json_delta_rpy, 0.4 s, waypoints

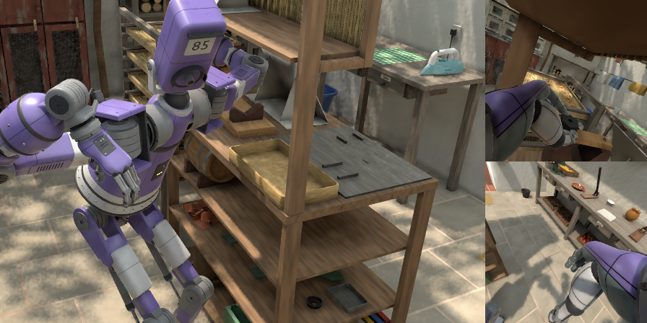R 239 -367 258, -18 18 -97, 98 5 -17, 80, tips 15 -1 124, 21 95 125, 4 94 125, -12 95 122. L -284 707 300, 25 85 -46, 90 -37 -21, 15, tips 16 -26 124, 15 -68 125, 7 -44 65, -10 -42 58. Base. Camera 1037 -1126 864, -48 76 -44, 83 55 5

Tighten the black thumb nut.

{"right": {"position": {"x": -0.2, "y": 0.3, "z": 0.2}, "rotation": {"roll": -0.1, "pitch": 0.1, "yaw": 0.0}, "thumb": {"thumb_x": 0.2, "thumb_y": 0.0, "thumb_z": 0.2}, "index": {"index_x": 0.3, "index_y": 0.1, "index_z": 0.2}, "middle": {"middle_x": 0.0, "middle_y": -0.2, "middle_z": 0.0}, "ring": {"ring_x": 0.0, "ring_y": -0.2, "ring_z": 0.0}}, "left": {"position": {"x": -1.1, "y": -0.8, "z": -0.9}, "rotation": {"roll": 0.4, "pitch": -0.2, "yaw": -15.6}, "grip": 0.02, "thumb": {"thumb_x": -0.1, "thumb_y": -0.9, "thumb_z": 0.0}, "index": {"index_x": 0.0, "index_y": 0.9, "index_z": 0.0}, "middle": {"middle_x": 0.0, "middle_y": -0.3, "middle_z": 0.1}, "ring": {"ring_x": 0.0, "ring_y": 0.3, "ring_z": -0.2}}}
